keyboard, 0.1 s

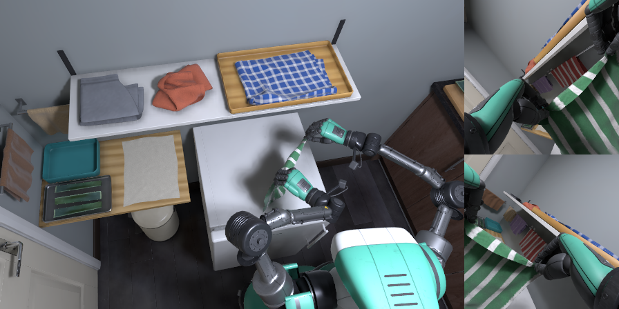R 327 1022 626, -57 77 29, -70 -64 33, 0, tips 15 37 125, 21 51 126, 4 48 126, -13 47 122, -28 49 110. L 219 1044 472, -46 77 44, 55 64 -54, 0, tips 15 -35 126, 22 -49 125, 5 -49 125, -13 -47 121, -27 -49 109. Base. Camera 1360, 4 88 47, 100 -4 0

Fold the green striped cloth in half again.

R> a4 f5 w3 i1 j1 L> a5 f5 w3 j1
